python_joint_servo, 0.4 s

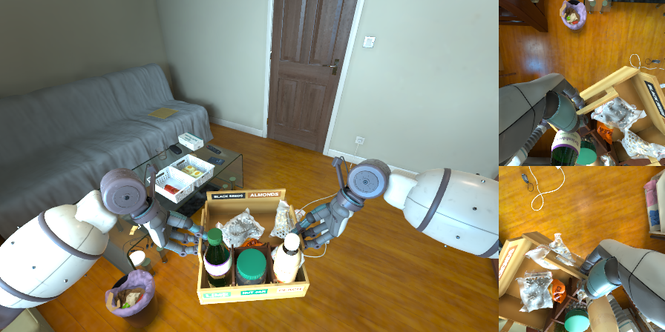R joints 79 51 -80 111 93 -71 132, 574 -64 1003, -21 85 -48, 9 -47 -88, 4, tips 21 52 151, 29 75 154, 5 78 154. L joints 25 49 -14 126 72 -94 145, 519 197 1006, 19 -86 -47, 11 -46 88, 6, tips 22 -49 152, 31 -74 153, 5 -76 153. Torso joints 546. Base. Head 8 36. Camera 148 13 1541, 80 11 -59, 14 -99 0
right.servo_j([1.383, 0.894, -1.391, 1.933, 1.620, -1.247, 2.310])
right.gripper.move(0.004)
right.move_thumb(0.021, 0.052, 0.151)
right.move_index(0.029, 0.075, 0.154)
right.move_middle(0.005, 0.078, 0.154)
left.servo_j([0.429, 0.848, -0.246, 2.204, 1.258, -1.643, 2.536])
left.gripper.move(0.006)
left.move_thumb(0.022, -0.049, 0.152)
left.move_index(0.031, -0.074, 0.153)
left.move_middle(0.005, -0.076, 0.153)
torso.move(0.546)
base.move(0.000, 0.000, 0.000)
head.move(0.141, 0.628)

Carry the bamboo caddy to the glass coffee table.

right.servo_j([1.383, 0.903, -1.386, 1.931, 1.635, -1.250, 2.305])
right.gripper.move(0.000)
right.move_thumb(0.027, 0.078, 0.139)
right.move_index(0.029, 0.054, 0.145)
right.move_middle(0.005, 0.065, 0.149)
left.servo_j([0.421, 0.854, -0.232, 2.208, 1.268, -1.640, 2.538])
left.gripper.move(0.000)
left.move_thumb(0.029, -0.073, 0.142)
left.move_index(0.029, -0.053, 0.144)
left.move_middle(0.006, -0.063, 0.148)
torso.move(0.547)
base.move(0.002, 0.001, 0.013)
